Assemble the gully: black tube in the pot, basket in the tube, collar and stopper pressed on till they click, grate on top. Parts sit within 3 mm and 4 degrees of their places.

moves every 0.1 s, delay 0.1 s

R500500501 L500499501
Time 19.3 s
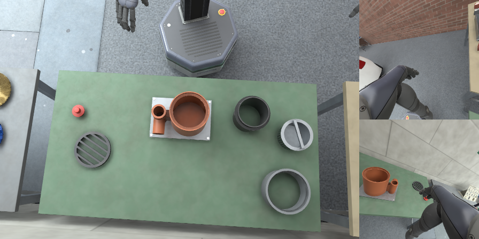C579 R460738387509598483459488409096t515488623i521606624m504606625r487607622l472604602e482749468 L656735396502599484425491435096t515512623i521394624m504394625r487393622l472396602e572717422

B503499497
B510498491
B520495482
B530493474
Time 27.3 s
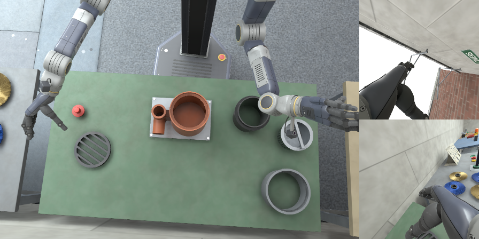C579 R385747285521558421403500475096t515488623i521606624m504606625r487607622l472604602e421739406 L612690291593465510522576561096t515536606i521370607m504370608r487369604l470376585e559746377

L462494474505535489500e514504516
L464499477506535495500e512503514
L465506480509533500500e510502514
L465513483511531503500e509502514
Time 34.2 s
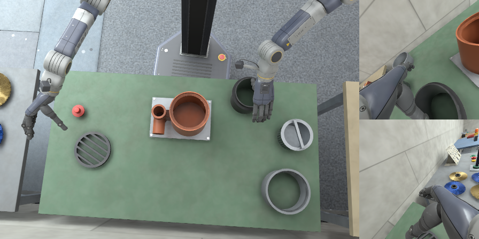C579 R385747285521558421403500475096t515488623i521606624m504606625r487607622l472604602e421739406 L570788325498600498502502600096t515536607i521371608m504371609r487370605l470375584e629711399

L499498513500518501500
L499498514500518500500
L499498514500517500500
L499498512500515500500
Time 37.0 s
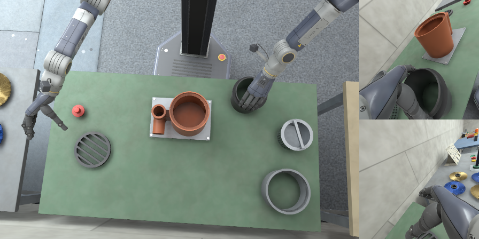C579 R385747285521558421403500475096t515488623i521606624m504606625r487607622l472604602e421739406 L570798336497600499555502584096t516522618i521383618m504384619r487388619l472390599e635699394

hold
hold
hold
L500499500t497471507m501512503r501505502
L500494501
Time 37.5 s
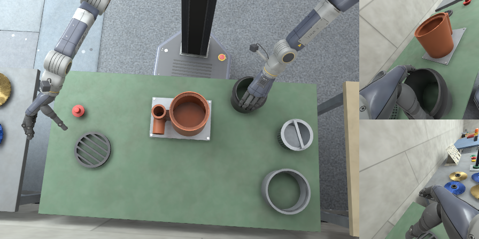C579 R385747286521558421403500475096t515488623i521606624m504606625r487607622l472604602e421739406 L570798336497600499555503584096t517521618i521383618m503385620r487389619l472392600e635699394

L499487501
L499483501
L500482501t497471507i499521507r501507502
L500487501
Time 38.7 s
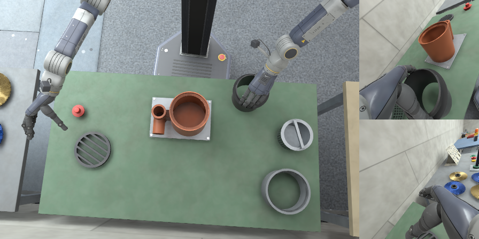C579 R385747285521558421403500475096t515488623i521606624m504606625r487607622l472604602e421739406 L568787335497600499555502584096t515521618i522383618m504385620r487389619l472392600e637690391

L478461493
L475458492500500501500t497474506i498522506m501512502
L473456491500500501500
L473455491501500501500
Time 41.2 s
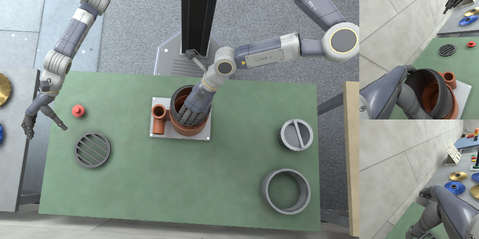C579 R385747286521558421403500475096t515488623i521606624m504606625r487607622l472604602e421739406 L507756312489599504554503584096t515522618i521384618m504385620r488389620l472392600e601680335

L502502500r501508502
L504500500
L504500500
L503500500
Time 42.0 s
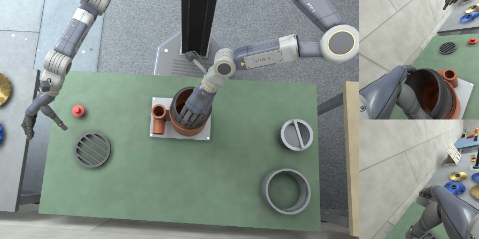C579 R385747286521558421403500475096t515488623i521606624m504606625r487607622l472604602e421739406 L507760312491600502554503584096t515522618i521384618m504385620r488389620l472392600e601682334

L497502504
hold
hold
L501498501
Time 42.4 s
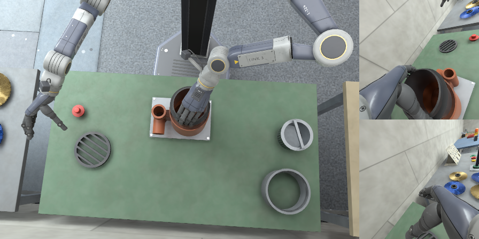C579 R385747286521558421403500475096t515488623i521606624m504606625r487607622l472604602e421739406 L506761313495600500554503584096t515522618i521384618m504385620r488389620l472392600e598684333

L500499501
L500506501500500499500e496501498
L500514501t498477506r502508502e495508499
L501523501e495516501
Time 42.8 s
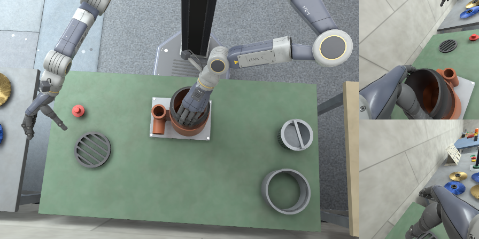C579 R385747286521558421403500475096t515488623i521606624m504606625r487607622l472604602e421739406 L506763313496600500555503584096t515522618i521384618m504385620r488389620l472392600e597684333

L501530501e497522503
L501530501r501509503e496523504
L501527501e496520504
L501522501e496516503
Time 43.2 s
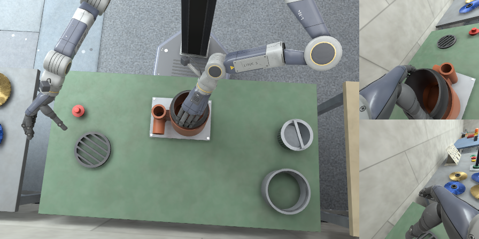C579 R385747286521558421403500475096t515488623i521606624m504606625r487607622l472604602e422739406 L506775313496600500554502584096t516522618i521384618m504385620r488389620l472392600e595693334

L501518502i497523506r502507502e497513503
L501511501e497509502
L501507501e498505501
hold
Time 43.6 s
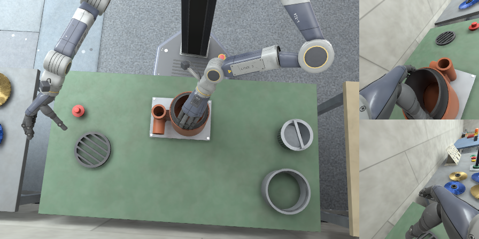C579 R385747286521558421403500475096t515488623i521606624m504606625r487607622l472604602e422739406 L506784313496600500554502584096t516522618i521384618m504385620r488389620l472392600e594699335

hold
L501501502499500500500
hold
hold
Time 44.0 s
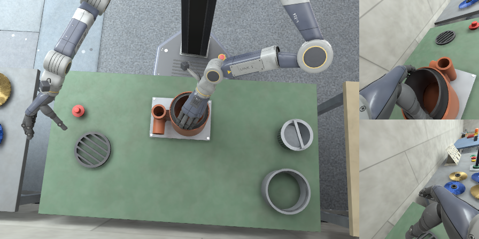C579 R385747286521558421403500475096t515488623i521606624m504606625r487607622l472604602e422739406 L506784313496600500555502584096t516523617i521385618m504386620r488389620l472392600e594700335

L501500501t500481506i498517506m500509502r501505502
L501497501t499494502i499506502m500503501r500502501
L501492501t499501500i500499500m500499500r500499500l500499499
L501486501t502503498i500499498m500498498r500498499l500498498
L501484501t501504498i500498498m500497497r501497498l500496497
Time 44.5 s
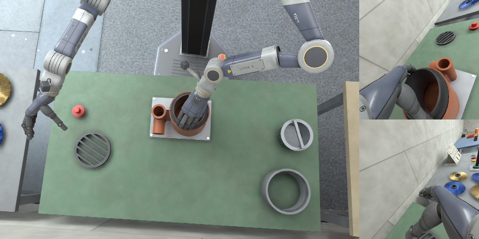C579 R385747285521558421403500475096t515488623i521606624m504606625r487607622l472604602e422739406 L506782313496600500555502584096t516524617i521382617m504384620r487388620l472392600e594699335

L500484501t505504497i500497497m500496497r501496497l500495497
L501487501t497507494i500492494m500491493r500486489l499488489e499488496
L501491501501500500500t497505495r500488490
L500496501
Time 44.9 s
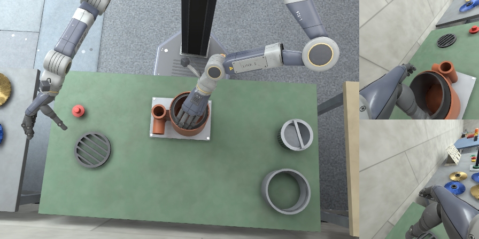C579 R385747286521558421403500475096t515488623i521606624m504606625r487607622l472604602e422739406 L506776313496600499554503584096t517531612i521377612m504377614r488378612l472383592e595695334

L500498501
hold
Lr499500500
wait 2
Li499501501m500501501
Lt500496504i498505505m500520505r500509504l499500500
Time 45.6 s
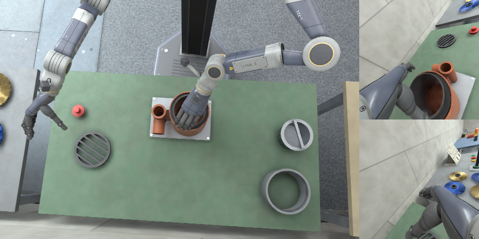C579 R385747286521558421403500475096t515488623i521606624m504606625r487607622l472604602e422739406 L505776313496600500554502584096t516532610i521375610m504374612r487373608l471379589e595693334

Lt502490508i496512510m500556498r500541508l501519513
Lt501484510i495517511m501570477r501577484l505560513
Lt501485509i496515508m503556459r502570459l508577484
Lm501526467r500539454l507556459
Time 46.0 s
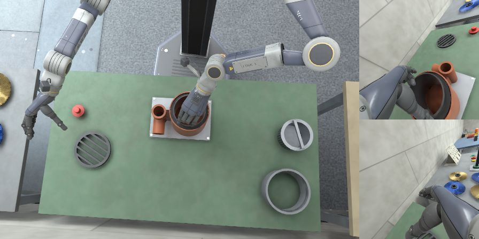C579 R385747286521558421403500475096t515488623i521606624m504606625r487607622l472604602e422739406 L505776313496600500554502584090t517520619i517389621m505441600r490439605l474424605e595693334

Lr500509475l503520462
Lt498498500m500502495r501503493l500501483
Lt498499500r501500498l501500496
L504497500499498501500t498487502i500508502r501500497l501500497
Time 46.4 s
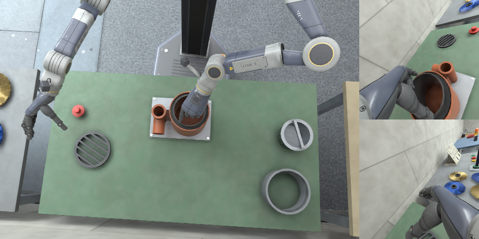C579 R385747286521558421403500475096t515488623i521606624m504606625r487607622l472604602e422739406 L505776313496600500554502584072t516512623i515394624m506456575r489460569l478461562e595693334

L510492500499495501500t499482502i500512502
L516490500499491502500i500512501
L523492498498488503500t501490500i500511500l500500499
L528495497497485504500t501496500i500511500e523511518
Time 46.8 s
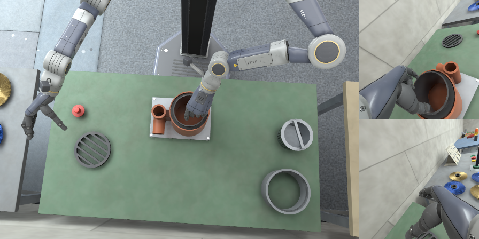C579 R385747286521558421403500475096t515488623i521606624m504606625r487607622l472604602e422739406 L510773312494600498546505589048t515495625i515408626m506457574r490460566l479461560e599694336

L530498497497483505500t500494500i500509500e523513521
L531500498497482505500i500504500e522515523
L531501498497482504500i500502500
L531503497497483504500t500501500
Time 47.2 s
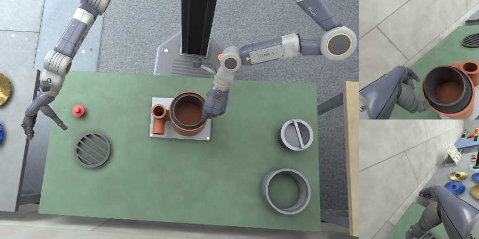C579 R385747286521558421403500475096t515488623i521606624m504606625r487607622l472604602e422739406 L523772311488599491520511597037t515489625i515417626m506457574r490460566l479461560e609700345

L531505498497483504500t501494499i501509499m501500499r500500499l500500499
L531505498497482504500t500499500i500501500m501500500r500499500l501500500e513514524
L530505498497482504500t500492499i500507499m500500499r500500499l500500499e512512523
L530506497497483504500t500502500i500496500m500500501r500500501l500500501e510512523
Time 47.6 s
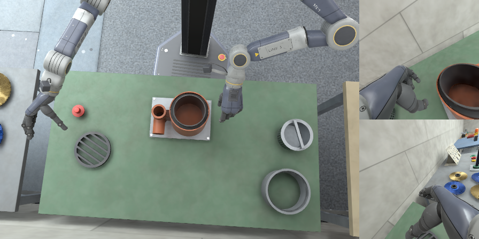C579 R385747286521558421403500475096t515488623i521606624m504606625r487607622l472604602e421739406 L537774309485597483493516598032t515486624i516422625m507457574r490460566l479461559e617707357

L530506497497483504500i500496500e508511523
L530506497497482505500e507510523
L531506498497482505500e505510522
L531506498497483504500m500500499e504510521
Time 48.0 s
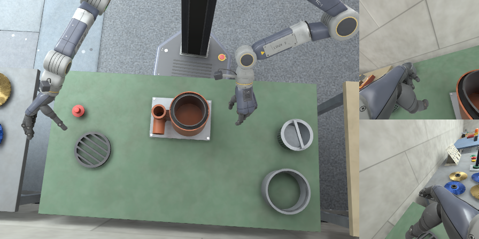C579 R385747286521558421403500475096t515488623i521606624m504606625r487607622l472604602e421739406 L550777307483595474465519592034t515487624i515419625m506457575r490460567l479461560e621712368

L530505498497483504500r500500499e502510519
L530505497497482504500e501510518
L530506497497482504500e500510517
L529505497497483504500e499509517
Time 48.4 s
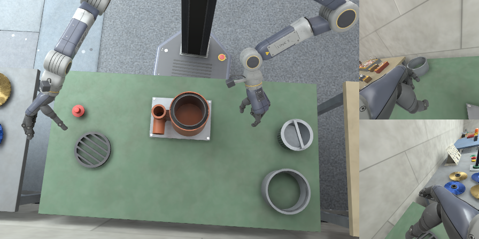C579 R385747286521558421403500475096t515488623i521606624m504606625r487607622l472604602e421739406 L564779305485593465441520578035t515488624i515419625m506457574r490460566l479461560e623716377

L529506498497483505500e498509516
L530506498497482505500e497509514
L530505497497482504500e496510512
L529505497497482504500e495510511
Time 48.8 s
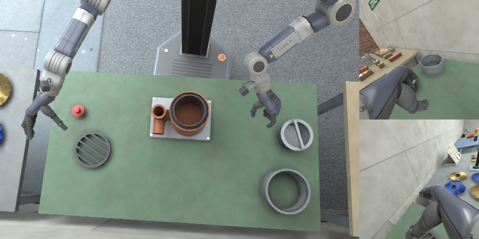C579 R385747286521558421403500475096t515488623i521606624m504606625r487607622l472604602e421739406 L577782303489590458421518558035t515488624i515419625m506457574r490460566l479461560e622720385

L529506498497483504500e494509510
L530505497497483504500e494509509
L529505497497482504500e493510507
L529505497497482505500e492510506
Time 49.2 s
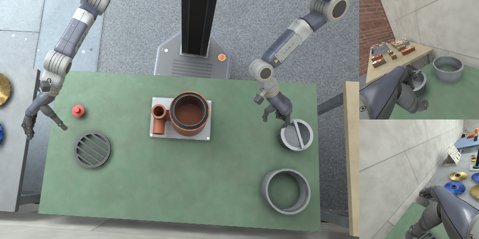C579 R385747286521558421403500475096t515488623i521606624m504606625r487607622l472604602e421739406 L590784301495587452407514534035t515488624i515419625m506457574r490460566l479461560e620724389

L529506497497483505500e492509504
L529506498497483504500e492509502
L530505498497482504500e491509500
L528505497497483504500e491508498
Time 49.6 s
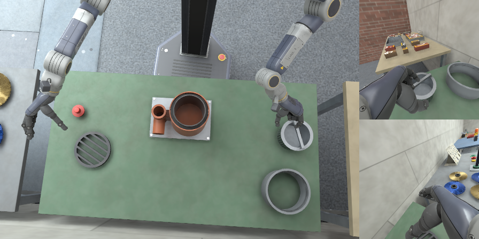C579 R385747286521558421403500475096t515488623i521606624m504606625r487607622l472604602e421739406 L604787299503585448401508507035t515488624i515419625m506457574r490460566l479461560e617728392

L526505497497484504500e492506496
L522505498497486503500e493505495
L518507499498489502500
L513507499499492502500
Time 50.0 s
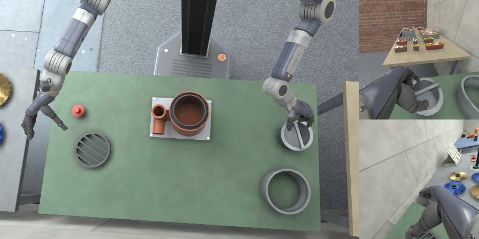C579 R385747286521558421403500475096t515488623i521606624m504606625r487607622l472604602e421739406 L615789298511583445401502484035t515488624i515419625m506457574r490460566l479461560e613731391

L508506499499495502500
L505504500499497501500
L502502501
hold
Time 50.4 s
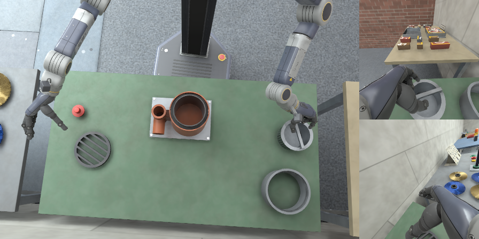C579 R385747286521558421403500475096t515488623i521606624m504606625r487607622l472604602e422739406 L618792297513583445403500477035t515488624i515419625m506457574r490460566l479461560e611732389

L500499501
hold
L500503499t500492500i500508500
L499511496500501500500t500488500i500512500
L499517495t500488500i500512500
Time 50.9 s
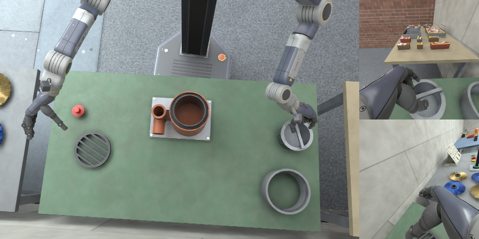C579 R385747286521558421403500475096t515488623i521606624m504606625r487607622l472604602e422739406 L618793297513583445403500477032t515486624i515420625m506457574r490460566l479461560e611732389

L500518495t500497500i500503500l500500499
L501516496t501487497i501514497m500500498r500500498l500500498e497501490
L501511498t500499500i500501500m500500501r499500500l501500500
L501505500t500489497i501512497m500500499r500500499l500500499
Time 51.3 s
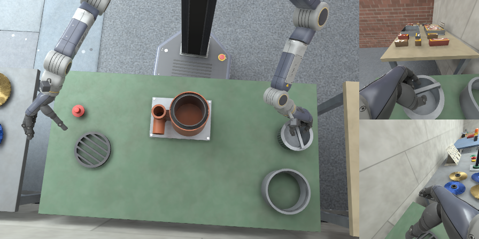C579 R385747286521558421403500475096t515488623i521606624m504606625r487607622l472604602e421739406 L618801294512583445402500478014t515474624i516433625m506457573r490460565l479461559e609733385

L500502501t499503501i499496501m500500501r500500501l500500501
Li499496501
hold
hold
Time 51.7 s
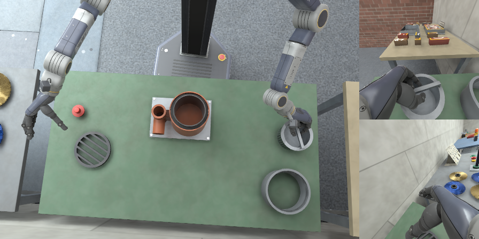C579 R385747286521558421403500475096t515488623i521606624m504606625r487607622l472604602e421739406 L618802294512583445402500478010t515471624i515435625m507457574r490460565l479461559e608733385

Lt500495500i500504500
hold
Li500505500
Lt500496500i500504500
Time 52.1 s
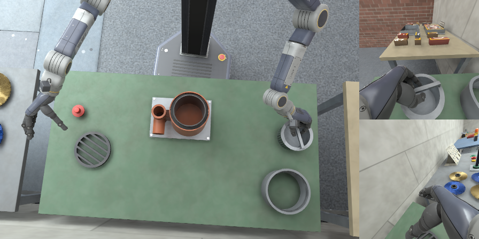C579 R385747286521558421403500475096t515488623i521606624m504606625r487607622l472604602e421739406 L618802294512583445402500478007t515469624i515437625m507457574r490460566l479461560e608733385

Li500504500
Lt500497500i500505500
Lt500501500i500505500
Lt501500500i500501500
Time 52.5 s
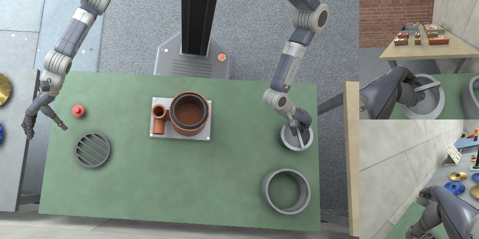C579 R385747286521558421403500475096t515488623i521606624m504606625r487607622l472604602e421739406 L618802294512583445402500478002t515466624i516441626m507457574r490460566l479461560e608733385

Lt501494498i501505498m500500499r500500499l500500499
Lt501488496i502510496m500500497r500500497l501500497
Lt501485495i502513495
Lm500500497r500500497l501499497
Lm500500497r500500497l501500497
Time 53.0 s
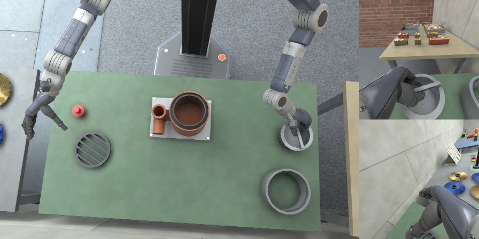C579 R385747285521558421403500475096t515488623i521606624m504606625r487607622l472604602e421739406 L618802294512583445402500478000t515465624i516443625m507457571r490460563l479461557e608733385

L500498501m500500497r500500497l500500498
L500493501m500500497r500500497l500500498
L501485501
L501481501m500500497r500499498l500499498
